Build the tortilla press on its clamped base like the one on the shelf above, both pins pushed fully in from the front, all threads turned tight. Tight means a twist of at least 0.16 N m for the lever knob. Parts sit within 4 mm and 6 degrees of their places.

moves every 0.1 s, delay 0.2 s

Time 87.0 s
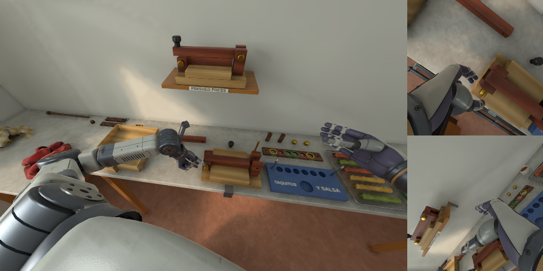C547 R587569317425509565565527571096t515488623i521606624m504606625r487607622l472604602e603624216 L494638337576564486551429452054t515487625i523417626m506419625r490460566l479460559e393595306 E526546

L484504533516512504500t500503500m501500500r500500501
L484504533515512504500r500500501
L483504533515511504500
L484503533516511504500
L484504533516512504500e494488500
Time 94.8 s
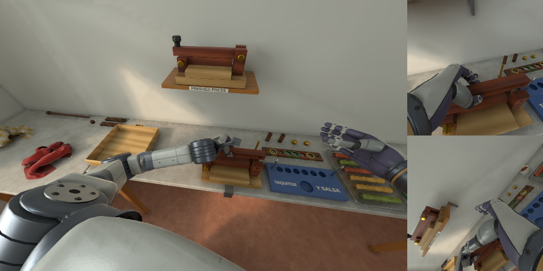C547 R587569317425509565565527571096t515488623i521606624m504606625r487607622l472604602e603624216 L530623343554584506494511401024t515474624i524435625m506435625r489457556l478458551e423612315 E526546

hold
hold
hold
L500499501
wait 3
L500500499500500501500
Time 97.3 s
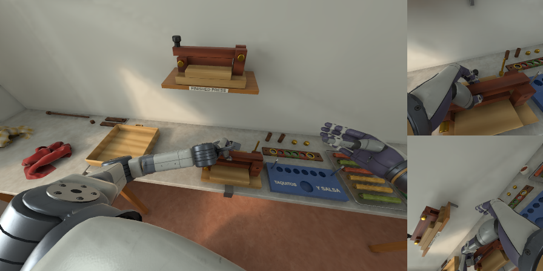C547 R587569317425509565565527571096t515488623i521606624m504606625r487607622l472604602e603624216 L530631343552585505494510401024t515474624i524435625m506435625r489457556l478458551e423614313 E526546

L500507500
L500504500t503481495i498510497m500508497
Lt501500500i500501500m500501500
Lt500502500i500498500m500498500
Lt500503500i500496500m500496500
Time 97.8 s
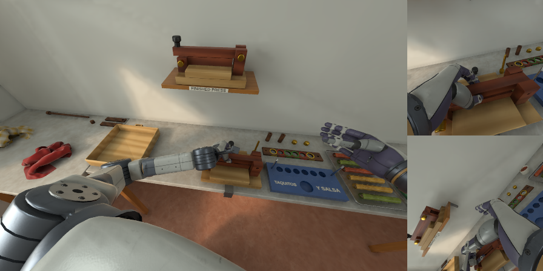C547 R587569317425509565565527571096t515488623i521606624m504606625r487607622l472604602e603624216 L530634344552585505494510401025t515475624i524435626m507435625r489457556l478458551e422615312 E526546

Lt500508500i500489500m500489500r500501502l500501501
Lt500510499i500489499m500490500r501503503l500500503
Lt500505500i500493500r500502506l500501503
Lr500501505l501502506
Lr500500505
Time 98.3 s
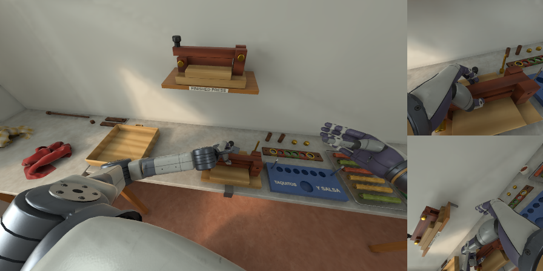C547 R587569317425509565565527571096t515488623i521606624m504606625r487607622l472604602e603624216 L530634344552585505494510401047t515485624i524423625m507423625r490460559l478459553e422615312 E526546

Lt500499500r500500504l500500503
Lt500499500l500500502
Lr500500502l500500502
Ll501501502
Ll501501502
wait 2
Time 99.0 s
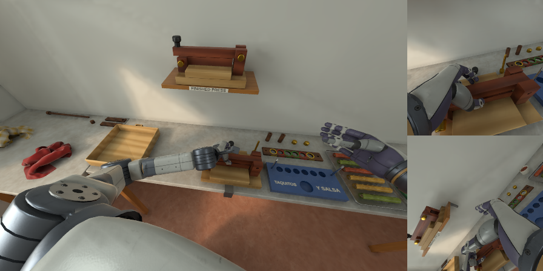C547 R587569317425509565565527571096t515488623i521606624m504606625r487607622l472604602e603624216 L530634344552585505494510401046t515484624i524423626m507423625r490460566l479461560e422615312 E526546

hold
hold
L500501500
Ll500499499
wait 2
L500495500e499495505
L499487500e499493507
L497475500
L496468500
L496470500
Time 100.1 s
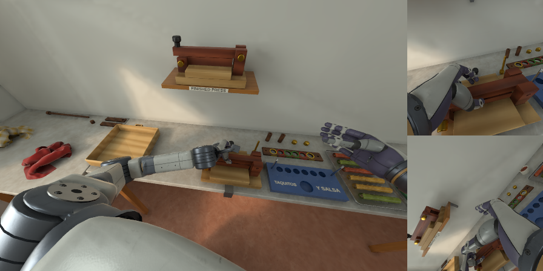C547 R587569317425509565565527571096t515488623i521606624m504606625r487607622l472604602e603624216 L530631343552585505494510401046t515484624i524423626m507423625r490460566l479461560e422614313 E526546

L498479500
L499489500
hold
hold
hold
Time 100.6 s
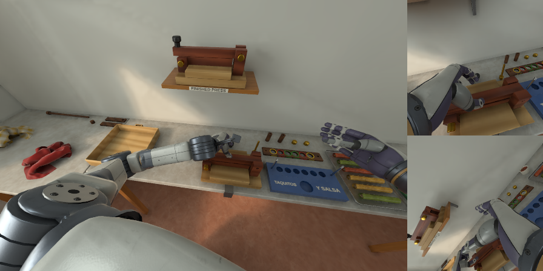C547 R587569317425509565565527571096t515488623i521606624m504606625r487607622l472604602e603624216 L528620343552585505494510401046t515484624i524423626m507423625r490460566l479461560e423611317 E526546

Lt500501500i500499500m500501500
Lt500507501i498492501m499509497
Lt500517501i495481501m498525480
Lt500523499i493477498m499531460
Lt500520498i494482497m501520461
Lm501508476
Li498496499m501501489
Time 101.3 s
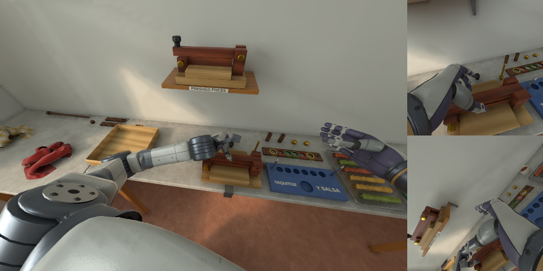C547 R587569317425509565565527571096t515488623i521606624m504606625r487607622l472604602e603624216 L528620343552585505494510401062t515504625i518401626m505454593r490460566l479461560e423611317 E526546

Lm500501494
Lt500501500m500500496
L501500501500501500500t500485501i500512502
L504499504499503500500t500484501i500512501
L509499509498507499500t500487501i500511501
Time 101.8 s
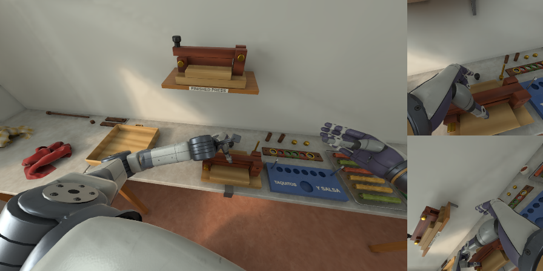C547 R587569317425509565565527571096t515488623i521606624m504606625r487607622l472604602e603624216 L528620343552585505494510401067t515510624i515398625m506457574r490460566l479461560e423611317 E526546

L516499514497510498500i500506498
L521501519497514497500i500509499
L525502522496516496500t500499498i500510500e506488513
L526506524496517496500t500493499i500512500
L527510524496518496500t500490500i500505500
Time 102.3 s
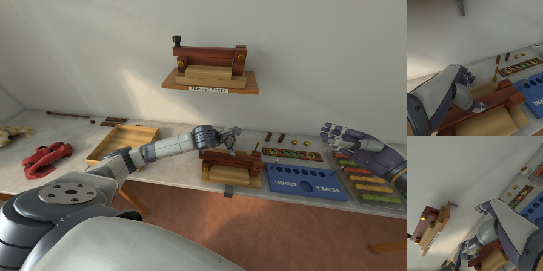C547 R587569317425509565565527571096t515488623i521606624m504606625r487607622l472604602e603624216 L535620349554584493478506403045t515496625i515415625m506457574r490460566l479461560e425608319 E526546

L527515524496518496500t500489500i500504500
L527518524496518496500t500498500i500505500
L527520524496518496500t501488498i502517497m500500498r500499498l500500498
L528522524496518495500t500500499i500501500m500500501r500499500l500501500
L528526524496517496500t501487498i501508498m500500499r500500499l500500499
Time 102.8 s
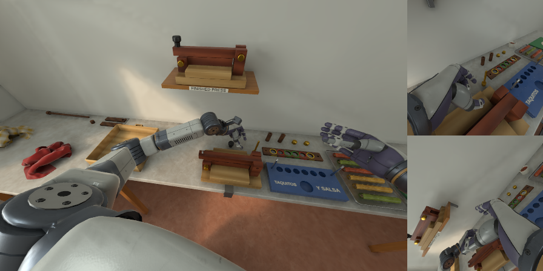C547 R587569317425509565565527571096t515488623i521606624m504606625r487607622l472604602e603624216 L550627361553579468447501415025t515483624i516430625m506457573r490460566l479461559e434603327 E526546

L529531524496517496500t500502501i499492501m500500501r500500501l500500501
L527533523496516496500
L523531519497514497500t499505501
L519528516498512497500
L514521512499509498500
